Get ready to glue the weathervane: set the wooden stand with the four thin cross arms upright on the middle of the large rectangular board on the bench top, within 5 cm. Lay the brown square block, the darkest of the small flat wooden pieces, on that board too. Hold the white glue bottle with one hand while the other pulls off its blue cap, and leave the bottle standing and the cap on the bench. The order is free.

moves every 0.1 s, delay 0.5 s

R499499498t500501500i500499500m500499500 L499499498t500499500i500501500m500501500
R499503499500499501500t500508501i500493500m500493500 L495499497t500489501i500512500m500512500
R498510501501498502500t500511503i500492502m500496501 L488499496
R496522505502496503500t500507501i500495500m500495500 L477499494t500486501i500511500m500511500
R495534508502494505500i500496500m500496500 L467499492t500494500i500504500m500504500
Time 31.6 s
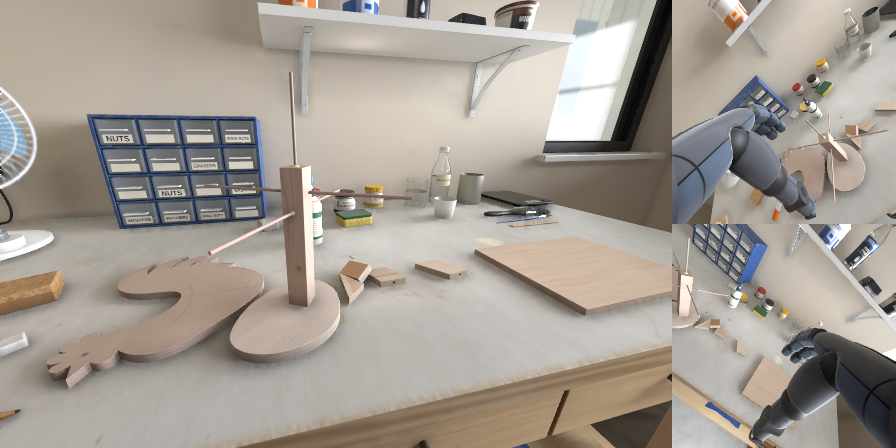C519 R587464302499600500480500598083t517489604i526592607m507592607e640457235 L483463308500600500521500402083t517511604i526408607m507408607e420438254

R493542511503492508500t500501499 L461498490t500494500i500505500m500505500
R491546514504491509500i500500499m500501500 L460498490t500499500i500501500m500500499
R488547516504491509500t500516501i500488500m500494500 L466499491t500488500i500508500m500504500e473505485
R485546518503490508500t500501500i500500499m500501500e492545501 L476499493t500499500i500501500m500501500
R482543521503490507500t500513500i500490500m500495500e492528502 L486499495t500486499i500510499m500506500
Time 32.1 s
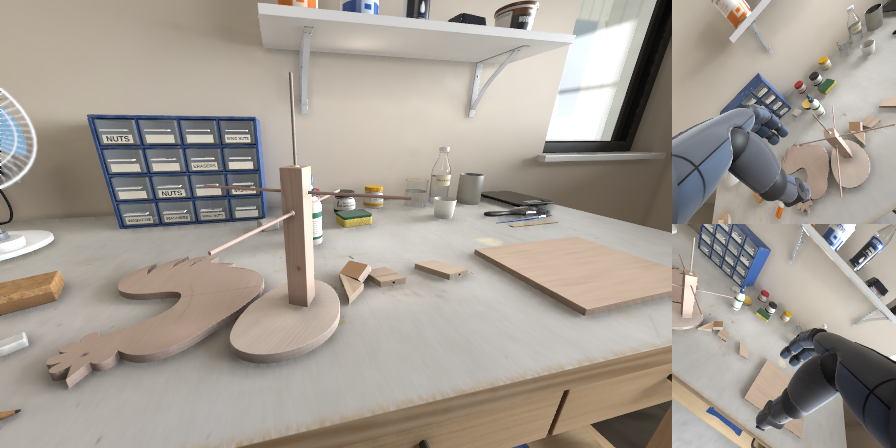C519 R586472305495600502475497597071t517499606i526585607m507585607e642464237 L475463306499600500521500402062t517498606i526420607m507420607e415438252

R480541524502491506500t500493499i500502500m500502500 Lt500504500i500501500m500501500
R478537527501492504500t500493499e485522518 L499499499
R476533528499493502500e475529529
R472529530499493500500e469528535
R469526532498494499500 Li500499500m500499500
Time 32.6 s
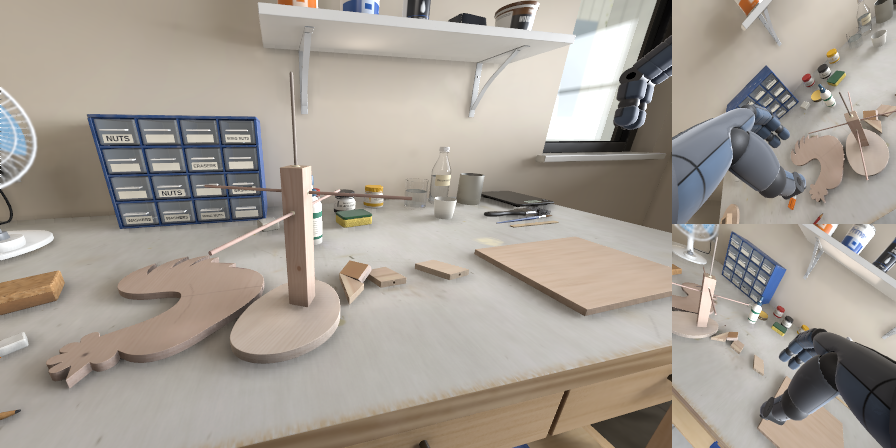C519 R580497315479598505460487591059t517505606i526580607m507580607e639497243 L459463303500600500521500402050t517490606i526425607m507425607e400441245

R466523534498494499500
R465519534498493498500
R464517535498494498500
R463515536499494499500
R463515535499494499500
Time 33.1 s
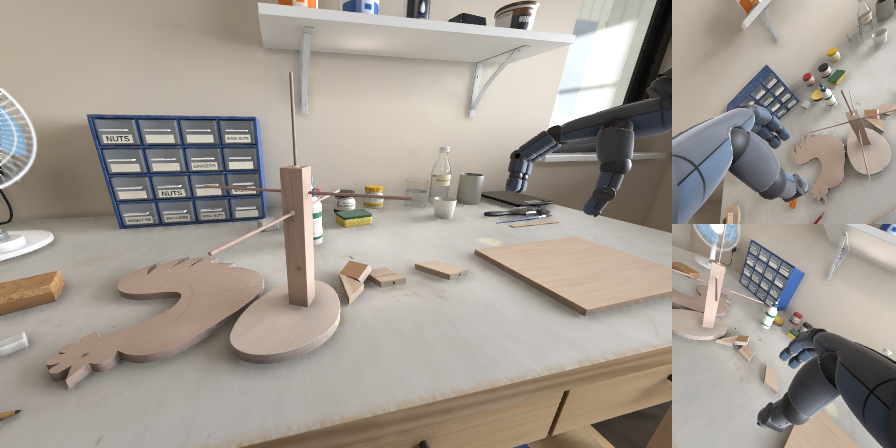C519 R567517331474596501447485584066t517500605i526581607m507581607e629511254 L458463303499600499521500402052t517493606i526426607m507426607e399442244

R463514535498494499500
R463515532498494499500
R462517526498494498500
R463519516498494498500
R464520505499494499500
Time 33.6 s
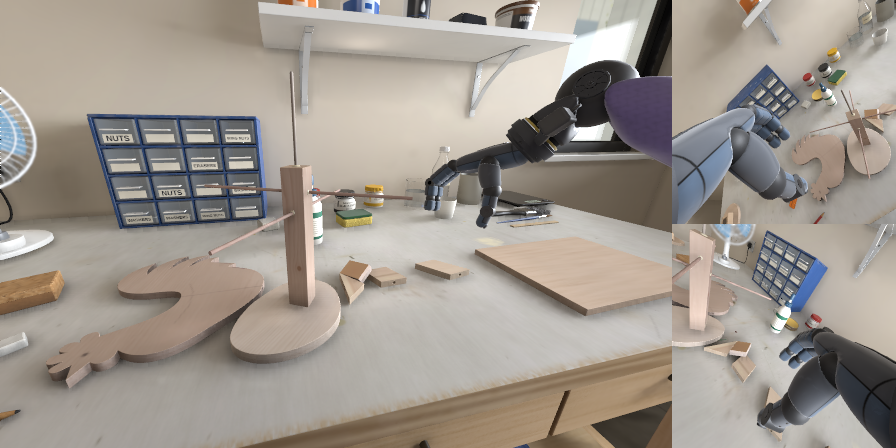C519 R547528351477597493437490577066t517499605i526581607m507581607e607516274 L458463303499600499521500402052t517494606i526426607m507426607e399441244

R470519496499495499500
R480514491499497499500
R489508492
R496503495500499500500
hold
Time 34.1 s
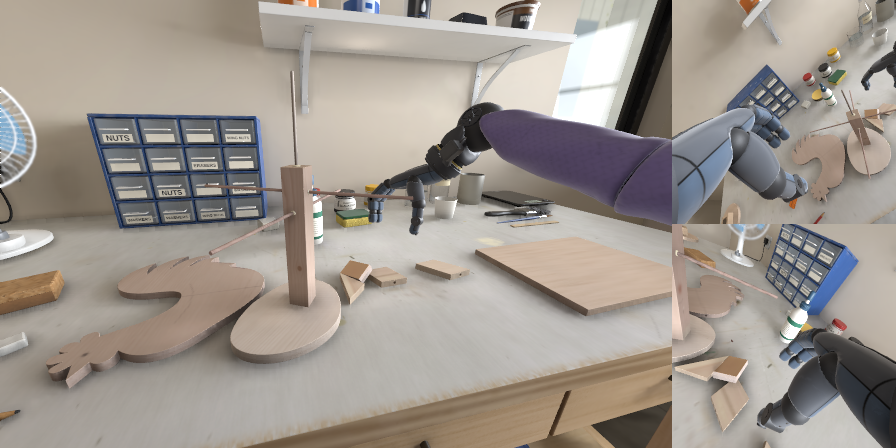C519 R527538365481597485427496569066t517499605i526581607m507581607e580509288 L458463302499600499521500402052t517494606i526426607m507426607e399441244

hold
hold
hold
R500497498 L500498498
R501496497 L500498497
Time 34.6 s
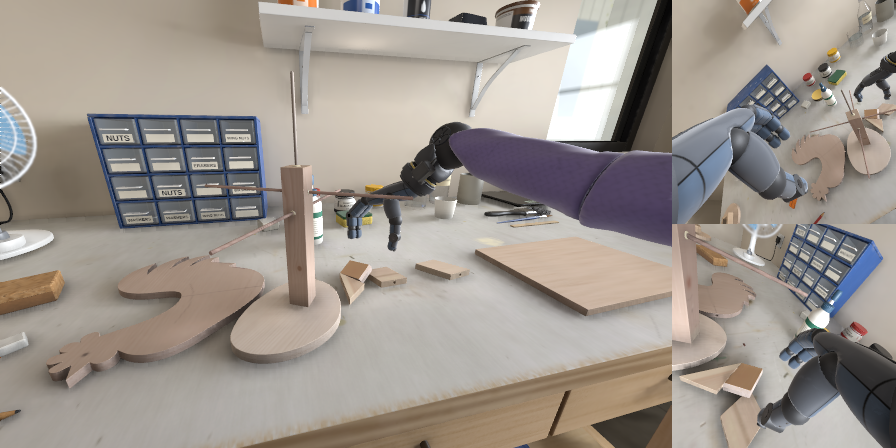C519 R519544363483597483424498565066t517499605i526581607m507581607e573510289 L458463302500600499521500402052t517494606i526426607m507426607e399441244

R501497497
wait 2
R498501497t500501500m500501499
R496504494t500511501i500494500m500497500
R493508490t500503500i500496499
R490511488t501514500i500490500m500495500
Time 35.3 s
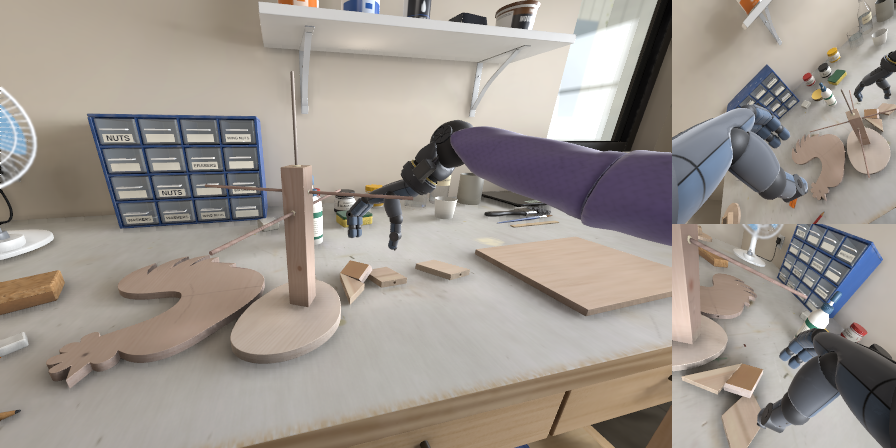C519 R519543362483597483424498565066t517499605i526581607m507581607e574511288 L458463302500600499521499402052t517494606i526426607m507426607e399441244

R488514487501500500500t500497500i500499500m500499500
R488515486502500499500
R490513487504500497500
R492511490507500495500
R494509493509500493500
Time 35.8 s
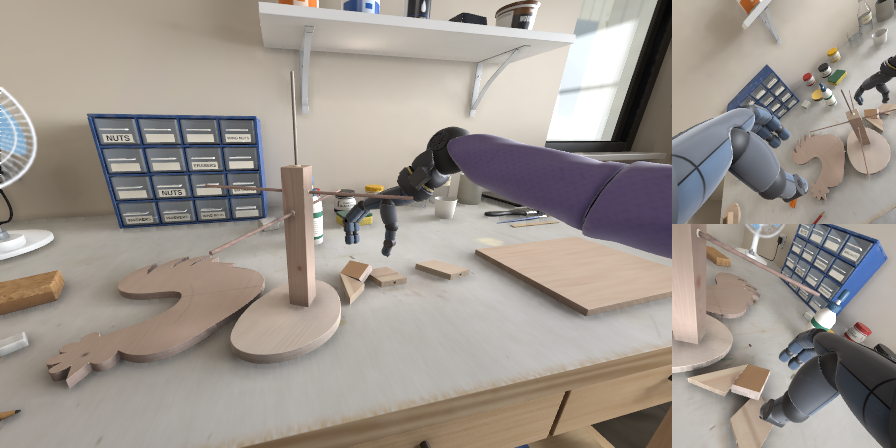C519 R516547360483597483424498565058t517505606i526578607m507578607e574513287 L458463302500600499521500402052t517494606i526426607m507426607e399441244

R495507494510500492500
R497504495508500494500
R499503496505500496500
hold
hold
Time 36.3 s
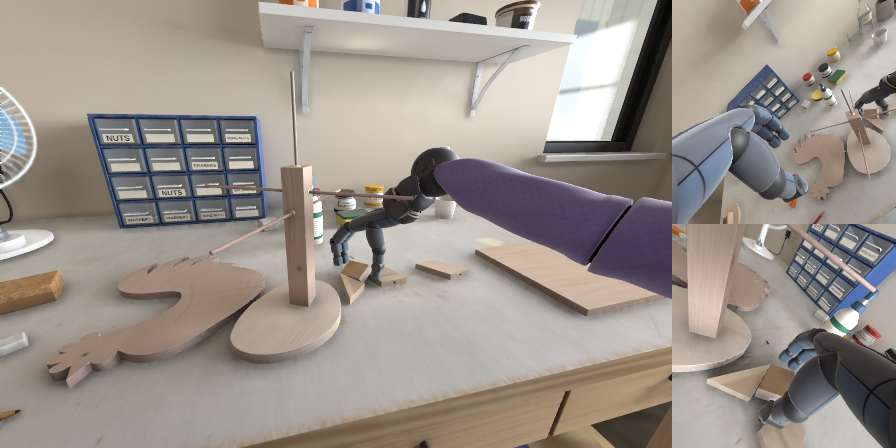C519 R511555354489599491424497565059t517503606i526577607m507577607e575520283 L458463302500600499521500402052t517494606i526426607m507426607e399441244

hold
R500499499
R500501499
R500502499
R500498499
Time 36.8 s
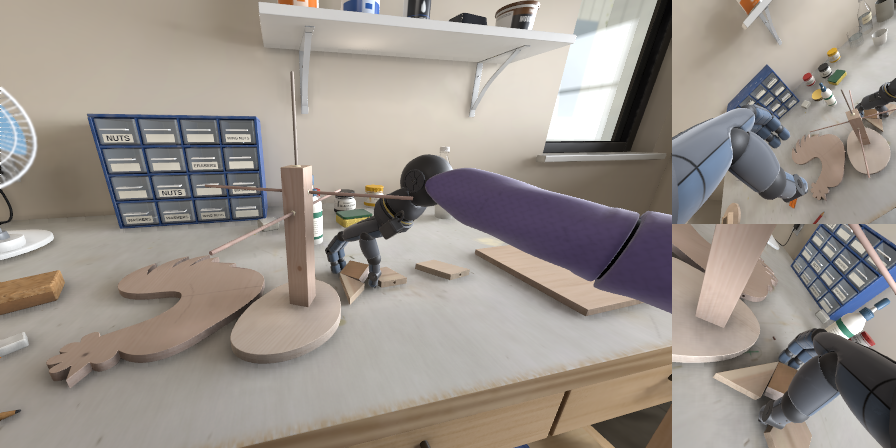C519 R510557353497600502424497565059t517502606i526577607m507577607e576523281 L458463302500600499521500402052t517494606i526426607m507426607e399441244

hold
hold
hold
hold
hold
Rt500499500i500499500m500499500
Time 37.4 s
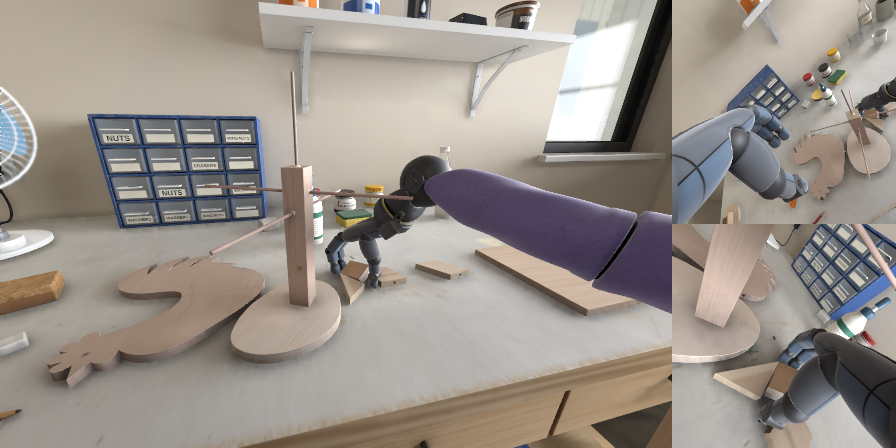C519 R510557354497600501424497565060t516502606i526577607m507577607e575523282 L458463302500600499521500402052t517494606i526426607m507426607e399441244

Rt500503500i500495500m500495500
hold
Ri500495500m500495500
Rt500503500i500495500m500495500
Rt500503500i500495500m500495500
Rt500503500i500495500m500495500
Rt500503500i500495500m500495500
Rt500503500i500494500m500494500
Rt500499500i500494500m500500499
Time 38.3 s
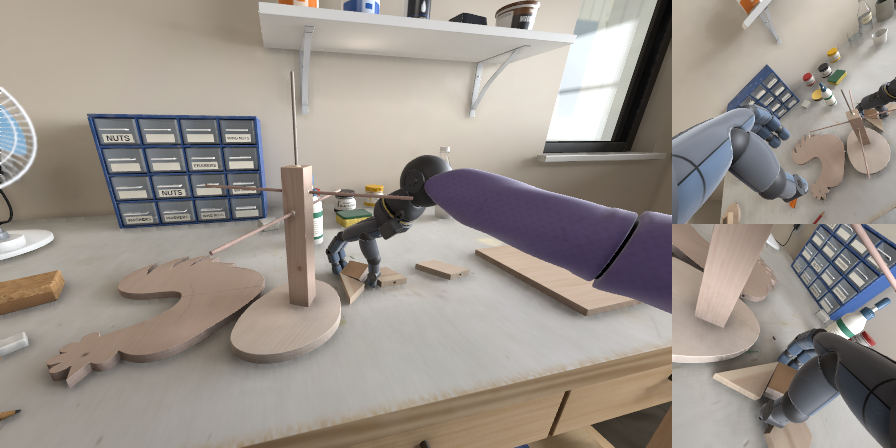C519 R510557354497600501424497565053t517504606i526573607m507573607e576523281 L458463302500600499521500402052t517494606i526426607m507426607e399441244

Rt500504500i500498499m500499499
Rt500510499i500495498m500498499
Rt501516499i500492498m500496499
hold
Rt501515499i500489498m500493499
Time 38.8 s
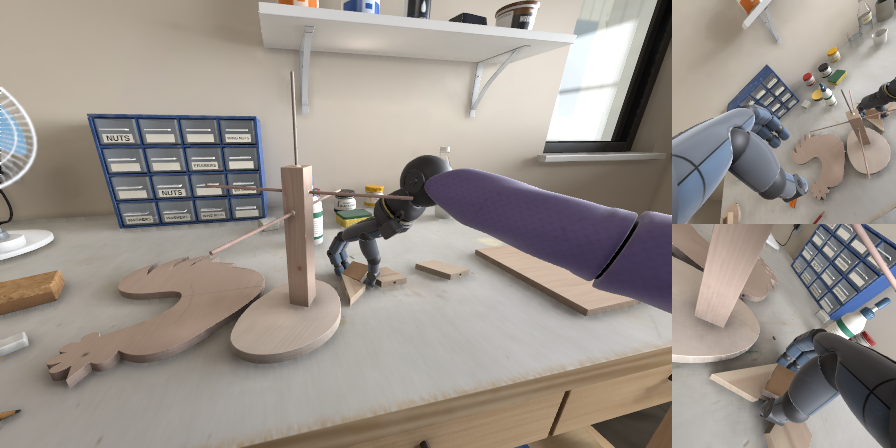C519 R510557354497600501424497565044t517507606i526566607m507566607e576523281 L458463302500600499521500402052t517494606i526426607m507426607e399441244

hold
hold
hold
R501497499499500501500
R501495500496500503500
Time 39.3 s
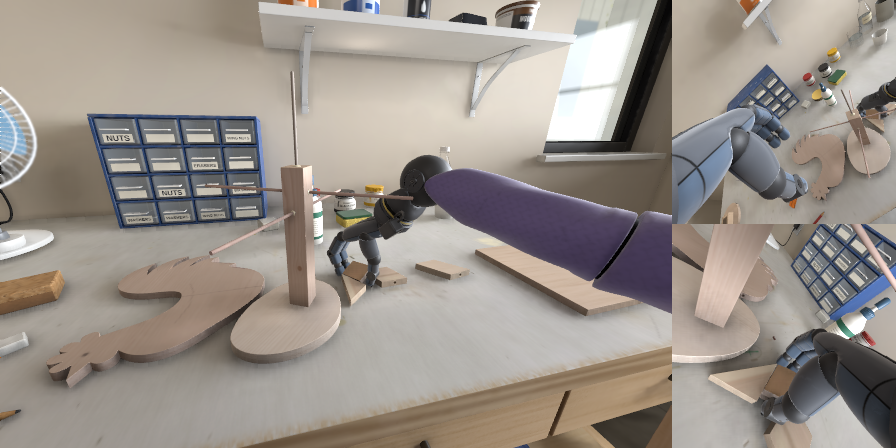C519 R510557354497600501424497565042t517508606i526565606m507565606e576523281 L458463302500600499521500402052t517494606i526426607m507426607e399441244

R502492501493500506500
R504489502491500508500
R508486506491500507500
R512483510492500506500
R518481514495501505500
R526480516498501502500
R535482515500502499500
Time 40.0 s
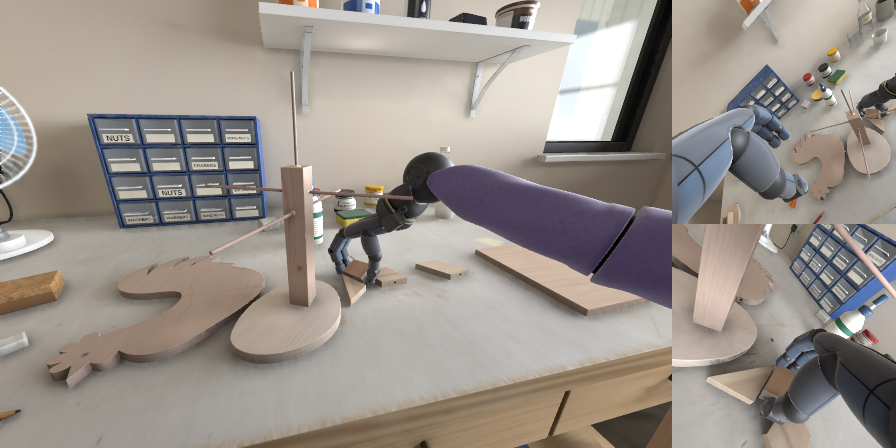C519 R510556354492600496424497565042t517508606i526565607m507565607e575522282 L458463302500600499521500402052t517494606i526426607m507426607e399441244

R540486513501504498500
R545490510501505497500t499515499m500494499
R549494507502505497500
R550496504502506497500
R550496503502506496500
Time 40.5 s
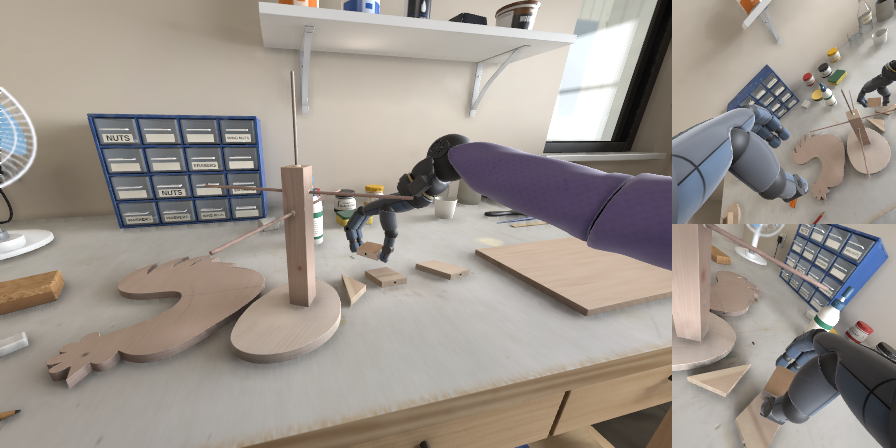C519 R518547360482597484425497566042t517508606i526565607m507565607e575514287 L458463302500600499521500402052t517494606i526426607m507426607e399441244

R550496504502506496500
R550496504502506497500
R550497503502506496500
R550497503502506496500
R549498504502506496500
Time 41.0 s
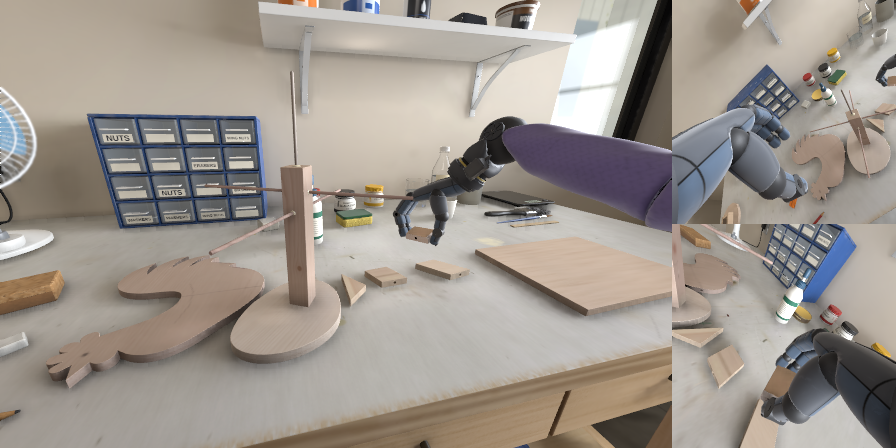C519 R543543366485598488431499572042t516507606i526565607m507565607e587511286 L458463302500600499521500402052t517494606i526426607m507426607e399441244

R547501504502506496500t501516498
R539507503502506497500
R530513501502506497500
R518518500501505497500
R509520499501503497500
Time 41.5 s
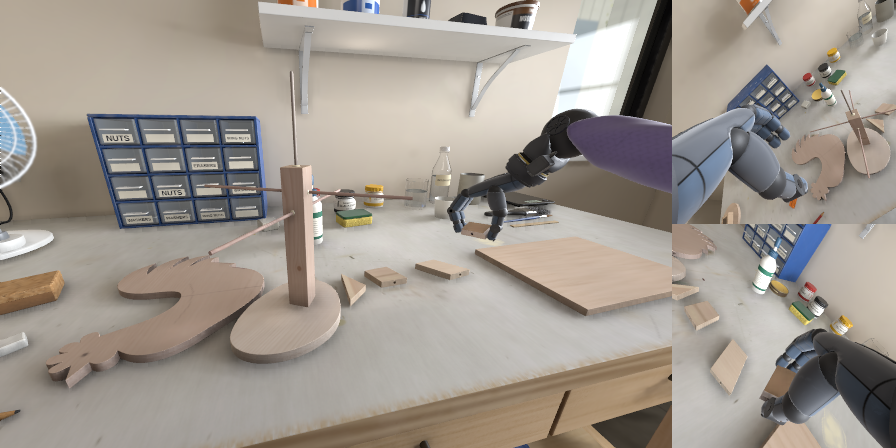C519 R571542368491599493440500580042t516507606i526565607m507565607e599509282 L458463302500600499521500402052t517494606i526426607m507426607e399441244

R502517498501502498500
R500512498
R499506499
R499502499
R499500498
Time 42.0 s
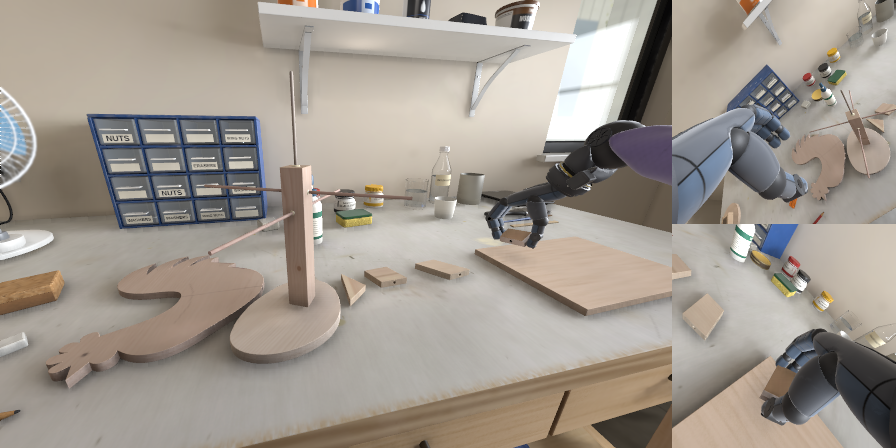C519 R591548370496600496449501586042t517508606i526565607m507565607e604508280 L458463302499600499521500402052t517494606i526426607m507426607e399441244

hold
hold
R499499498t500512499i500492498m500496499
R499498498t500504500i500497500m500499500
R500497498t500499500i500501500m500501500
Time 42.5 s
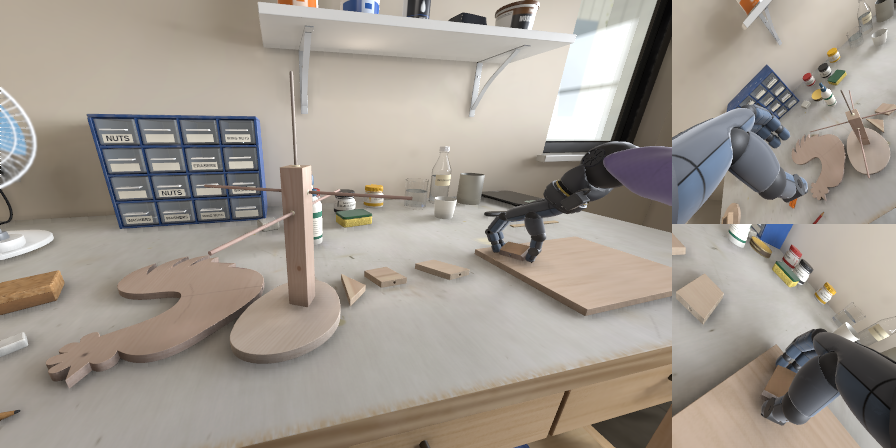C519 R592554371498600497450501587042t517508606i526565607m507565607e603510279 L458463302499600499521500402052t517494606i526426607m507426607e399441244

R500495498t500497500i500503500m500503500
R500489499t500495500i500505500m500505500
R499482498t500493500i500511500m500512500e504492501
R496473496501501500500t500498500i500509500m500509500
R492466494500502502500i500508500m500508500
R484463490499504505500t501500500i500505499m500505499
R477461486499506507500t500499500
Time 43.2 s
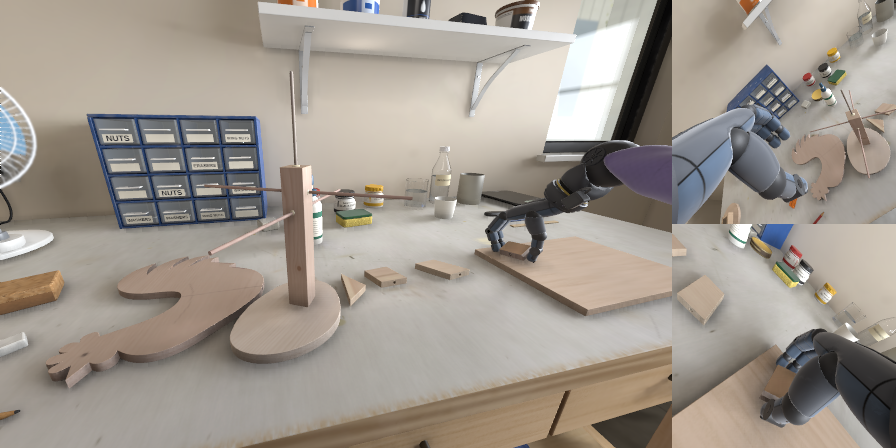C519 R592553370498600497450502587047t517505606i526567607m507567607e603510279 L458463302499600499521499402052t517494606i526426607m507426607e399441244

R472462481499508509500
R467464479499509511500
R465466479499510511500
R465467478499510511500
R465468478499510512500
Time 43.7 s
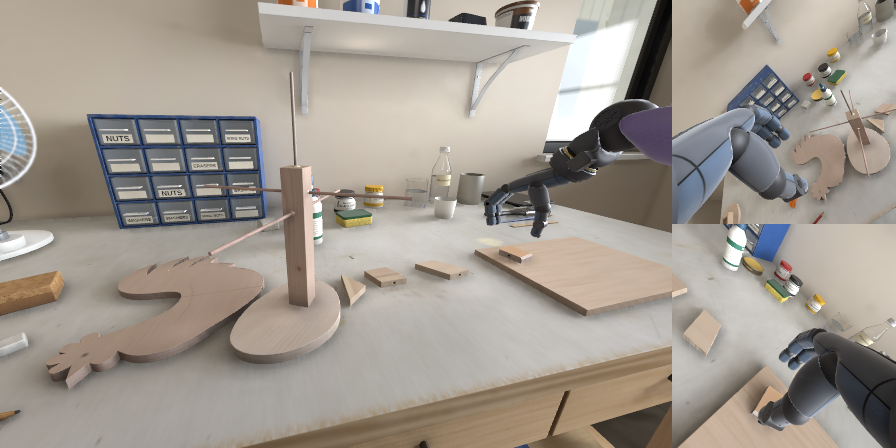C519 R587538368493600497454500589062t517501606i526579607m507579607e608508278 L458463302499600499521500402052t517494606i526426607m507426607e399441244

R464468477498510512500
R462470477498510512500
R461472477499509512500
R461475476499509511500
R460477475499510511500e488504506
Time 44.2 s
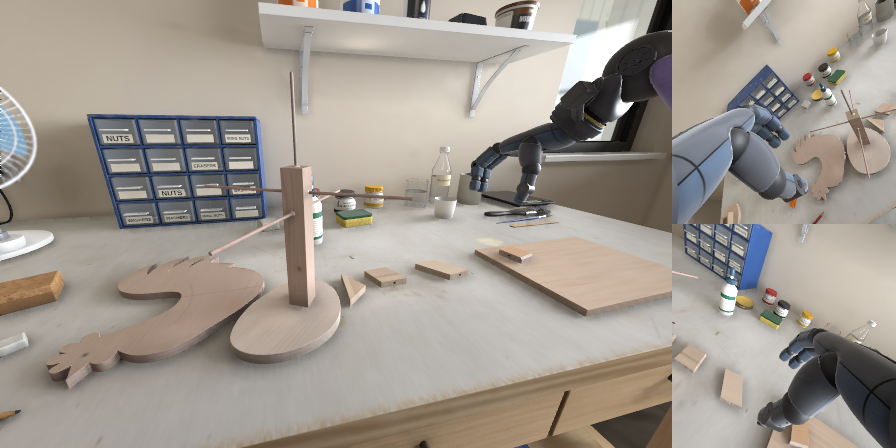C519 R568519357474596499472494596064t517500606i526580606m507580606e613510273 L458463302500600499521499402052t517494606i526426607m507426607e399441244

R458479474498509511500
R458482474498509511500
R457485474499510512500
R456487475499510512500
R455493479498510512500
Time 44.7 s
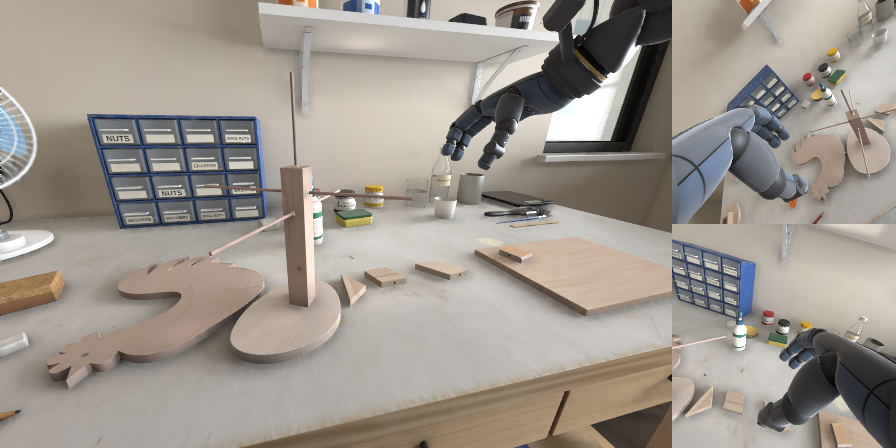C519 R547504345454589504492492599064t517500606i526580606m507580606e610513274 L458463302499600499521499402052t517494606i526426607m507426607e399441244

R455500483498510512500
R459507488499509511500
R464511494499508510500
R474512498499506507500
R484510500500504504500
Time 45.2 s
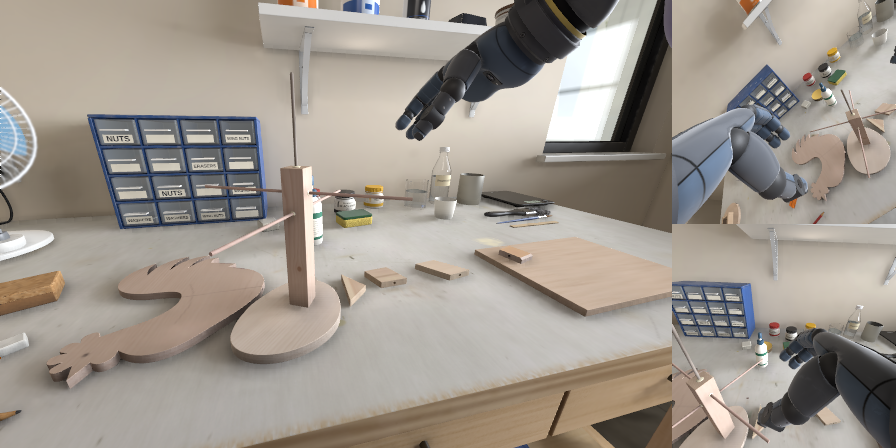C519 R522496332437577512512494599064t517500606i526580606m507580606e598517278 L458463302499600499521500402052t517494606i526426607m507426607e399442244

R493505500500502502500
hold
hold
hold
hold
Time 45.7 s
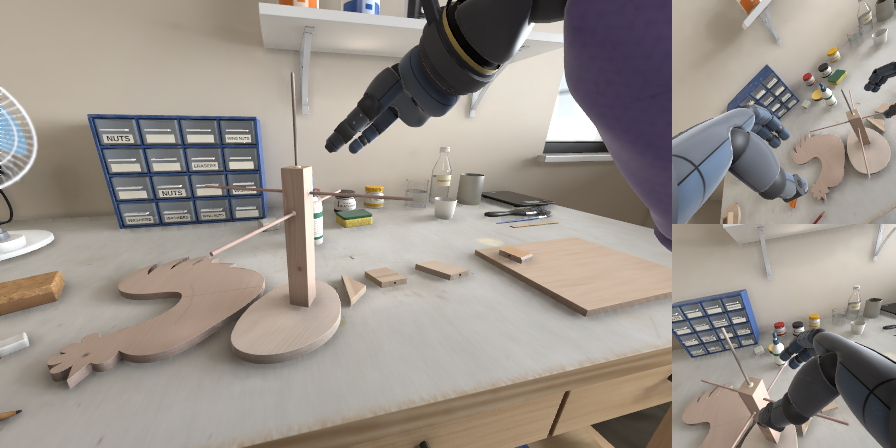C519 R503501329428566521527500596064t517500606i526580606m507580606e581526279 L458463302500600499521499402052t517494606i526426607m507426607e399442244

hold
R500499500
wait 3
R498500499t500505500i500494500m500494500
R496503500
R492507502t500505500
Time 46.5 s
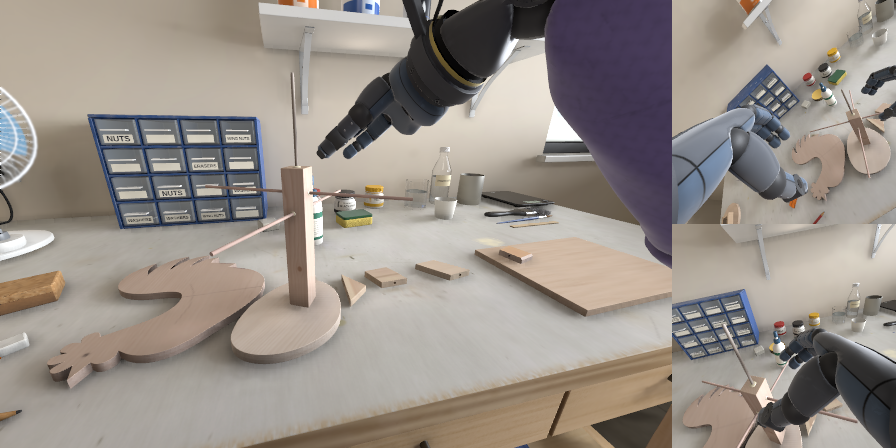C519 R502502330427565521528500596064t517500606i526580606m507580606e579527278 L458463302500600499521500402052t517494606i526426607m507426607e399442244

R488509503t500505500i500497500
R485511503t501517499i500489499m500494500e493503500
R484512503t500506500i500495500m500497500
R485511504t500497500i500501500m500501500
R487509503
R491507501
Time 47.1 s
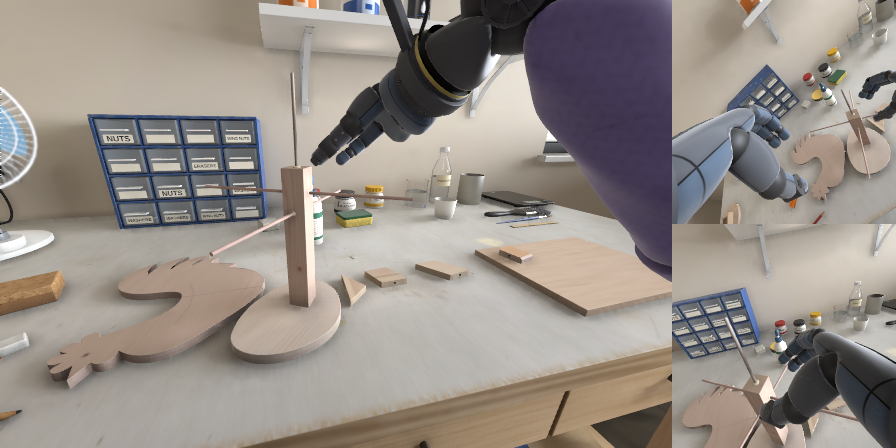C519 R499505331427565521528500596054t517505606i526575606m507575606e578528277 L458463302500600499521500402052t517494606i526426607m507426607e399442244

R495504501
R497501500
hold
hold
R501499499t500505500i500495500m500495500
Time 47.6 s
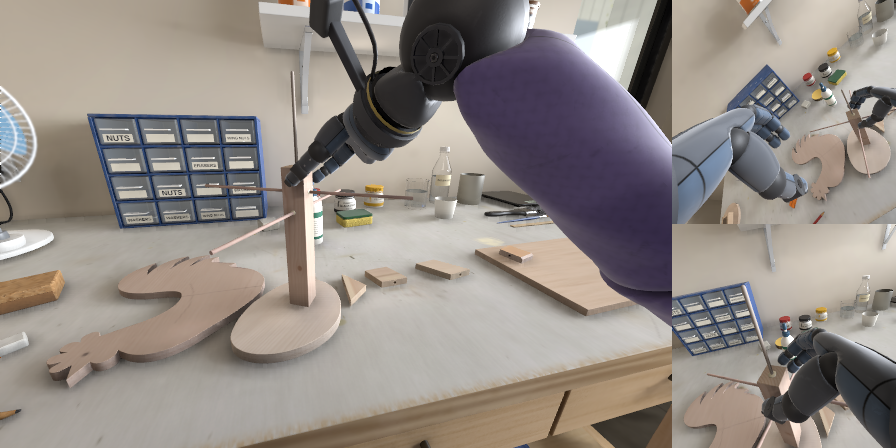C519 R491511333427565521528500596049t517508606i526573606m507573606e573529277 L458463302500600499521499402052t517494606i526426607m507426607e399441244

hold
Rt500505500i500495500m500495500
Rt500504500i500495500m500495500
Rt500504500i500495500m500495500
Rt500504500i500496500m500496500
Rt500504500i500495500m500495500
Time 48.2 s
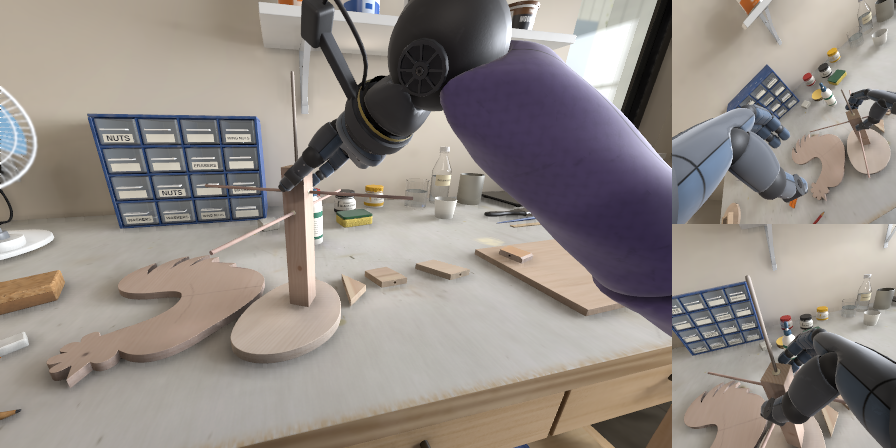C519 R490512333427565521528500596049t517508606i526572606m507572606e572530277 L458463302500600499521500402052t517494606i526426607m507426607e399441244

Rt500504500i500496500m500496500
Rt500504500i500496500m500496500
Rt500504500i500501500m500501500
Rt500506499i500496499m500498500
Rt501521494i500486495m500493498
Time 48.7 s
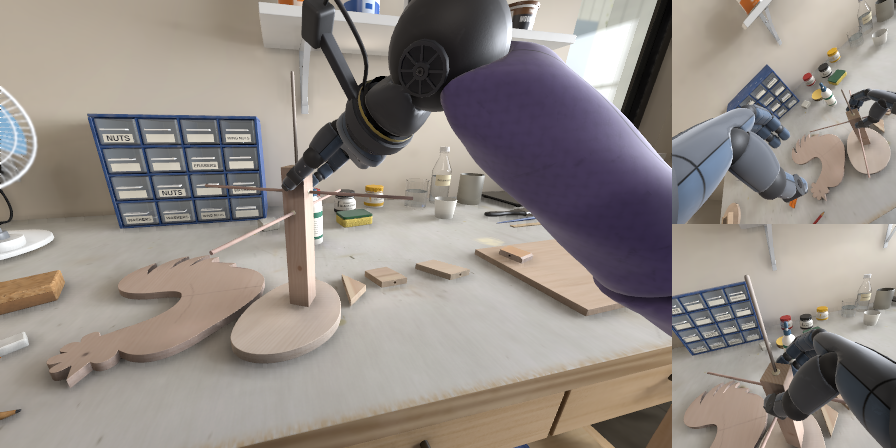C519 R490512333427565521528500596034t517514606i526564606m507564606e572530277 L458463302500600499521500402052t517494606i526426607m507426607e399441244

Rt503533487i500476490m500486496
Rt504536484i500474488m500485495
Rt504537483i500473487m500484494
hold
hold
R501493499
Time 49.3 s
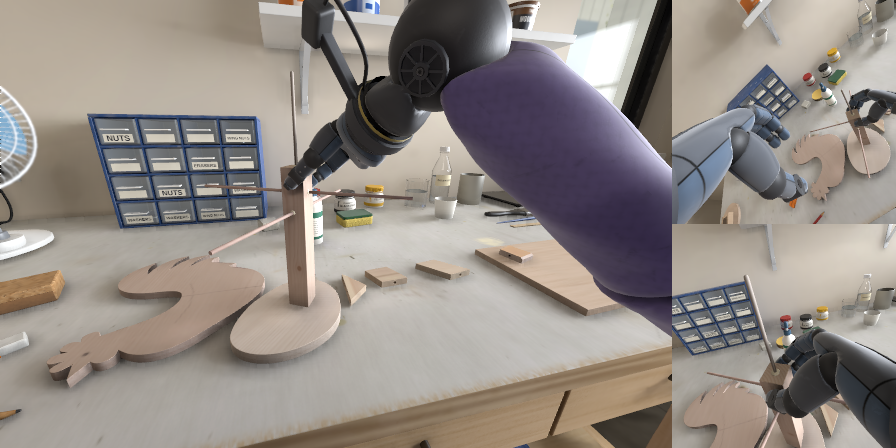C519 R490512333427565521528500596025t517520605i526561606m507561606e572530277 L458463302500600499521500402052t517494606i526426607m507426607e399441244

R503486499
R506475500
R512469502
R522471504e511485510
R532476507e521488506
R543485509e530493500
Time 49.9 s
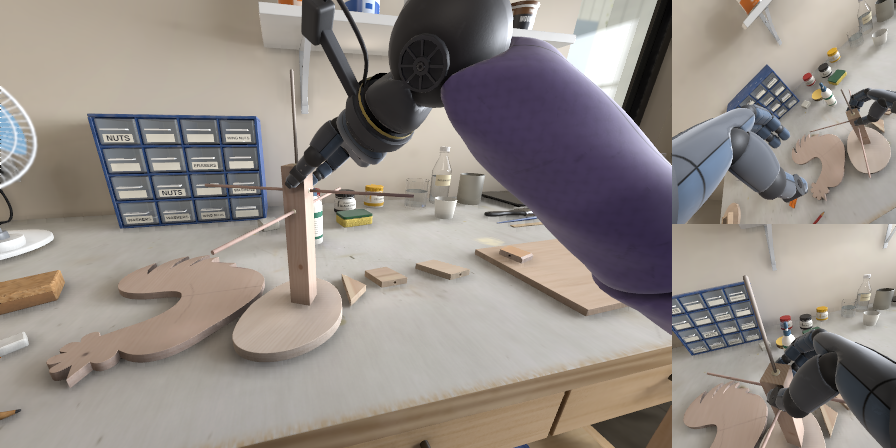C519 R490511333427565521528500596023t516521605i526560606m507560606e572529277 L458463302500600499521499402052t517494606i526426607m507426607e399441244

R549493510e537498494
R552497512e539499491
R553498512
R553499511
R552499511
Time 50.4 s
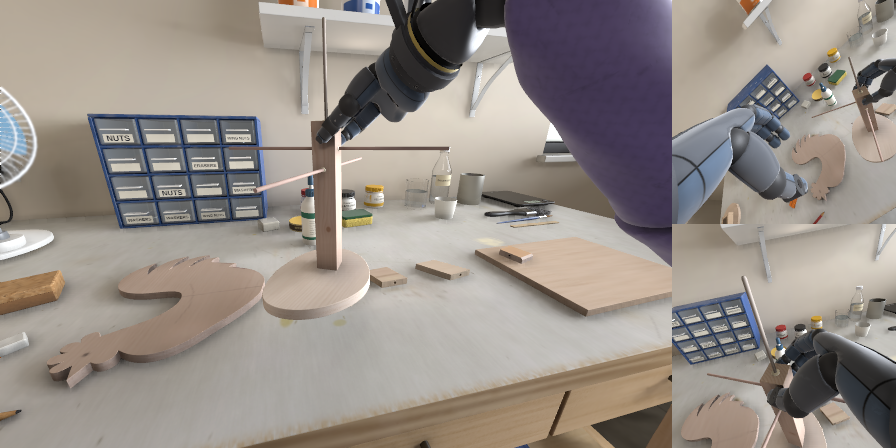C519 R502498336427565521528500596023t516521605i526560606m507560606e576523281 L458463302500600499521500402052t517494606i526426607m507426607e399441244

R552498512
R553498512500500499500
R552499512
R552499512
R552499511
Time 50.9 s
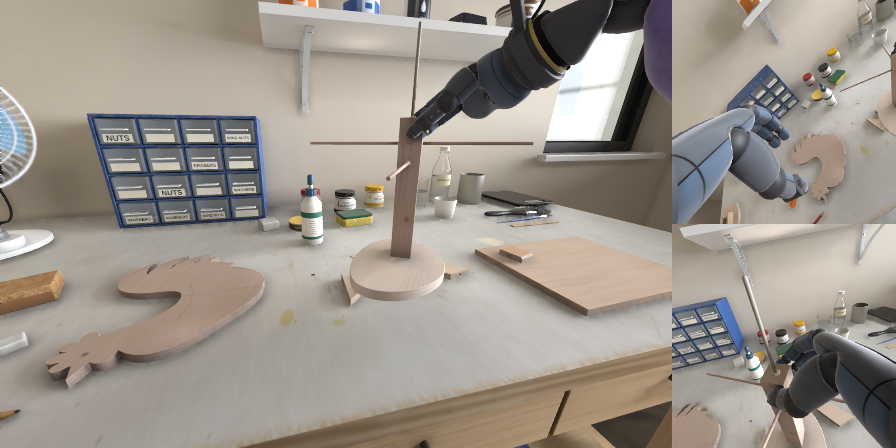C519 R531497343427565521528500596023t516521605i526560606m507560606e597522275 L458463302500600499521499402052t517494606i526426607m507426607e399441244

R552498511
R552499512
R552498512
R552499511500501499500t506537483
R552498511
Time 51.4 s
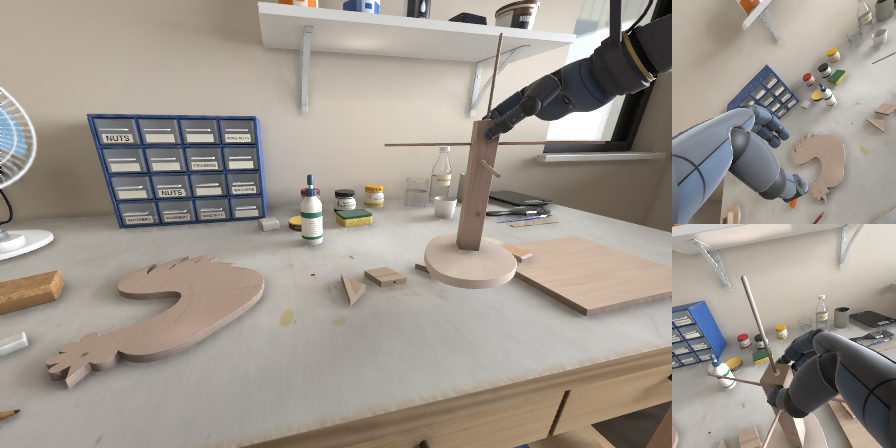C519 R560497350427565521528500596023t516521605i526560606m507560606e613518267 L458463302500600499521500402052t517494606i526426607m507426607e399441244

R552498511
R552498512
R550500511
R548502510
R541507509
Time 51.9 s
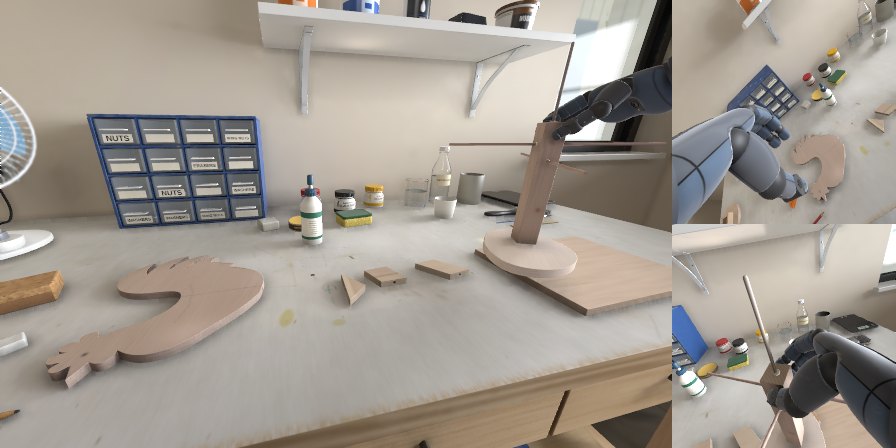C519 R589498357427565521528500596023t517521605i526560606m507560606e621513262 L458463302499600499521500402052t517494606i526426607m507426607e399441244

R531513507499500499500
R518517503
R508518500
R502515498
R500510498
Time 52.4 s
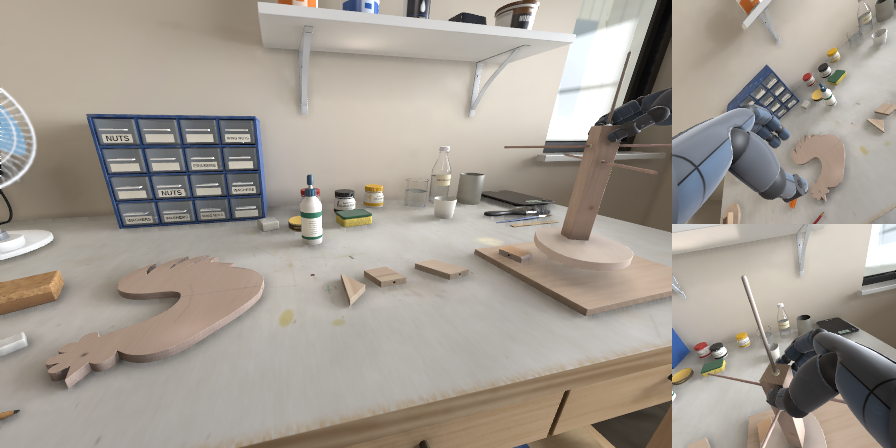C519 R617499363427565521528500596023t517521605i526560606m507560606e623504266 L458463302499600499521500402052t517494606i526426607m507426607e399441244

R499505498
R498505499
hold
hold
hold
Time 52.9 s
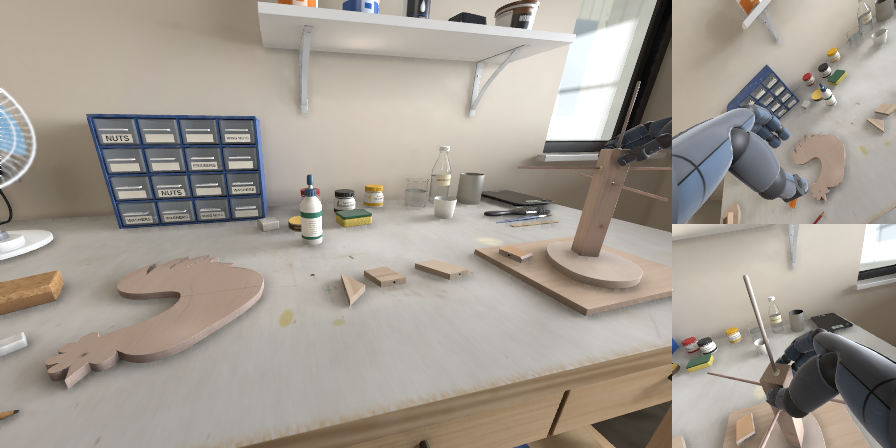C519 R625508365427565521528500596023t517521605i526560606m507560606e621502268 L458463302499600499521500402052t517494606i526426607m507426607e399441244

R500498499500500500500
hold
hold
hold
hold
R499497498
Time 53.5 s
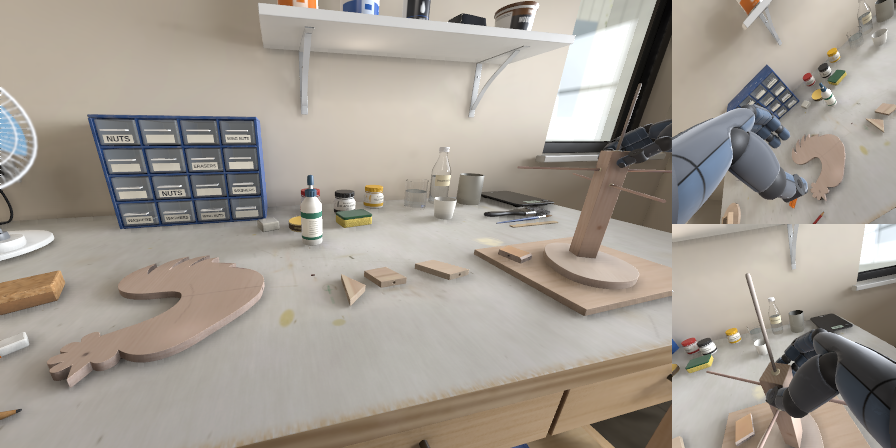C519 R625509365427565521528500596023t518521605i526559606m507559606e621503269 L458463302500600499521500402052t517494606i526426607m507426607e399442244

hold
hold
hold
R499499498t503529489i500479491m500488496
R498502498t501510498i500493498m500496499
R497504498t500499500i500501500m500501500
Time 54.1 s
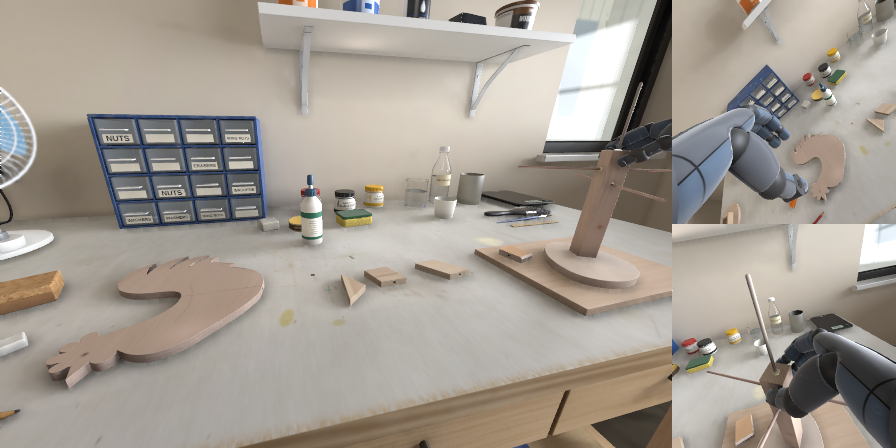C519 R625509365427565521528500596023t518521605i526559606m507559606e621502269 L458463302499600499521499402052t517494606i526426607m507426607e399441244

R497505498499500499500t500497500i500503500m500503500
Rt499496500i500505500m500505500
Rt499483499i500517500m500517500
Ri500514500m500513500
Rt499490500i500508500m500508500
Rt499498500
hold
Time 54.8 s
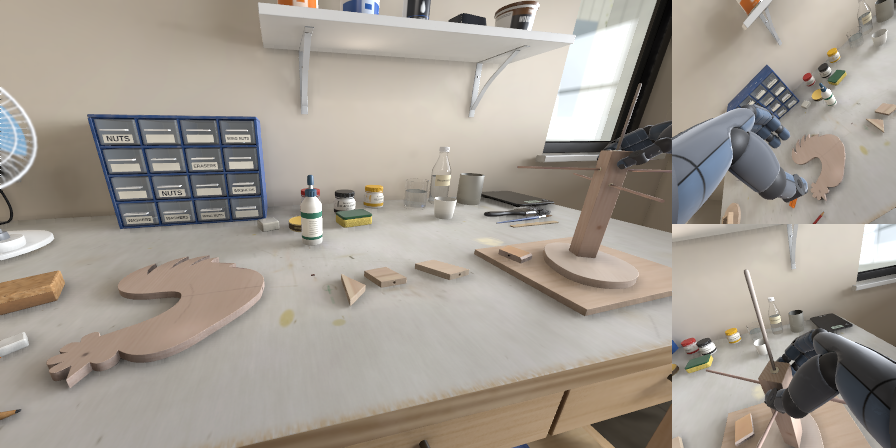C519 R625510365427565521528500596028t518518606i526562606m507562606e622503268 L458463302499600499521500402052t517494606i526426607m507426607e399441244

Rt500502500
hold
R499497498
R500496498
R501495497
R506492496
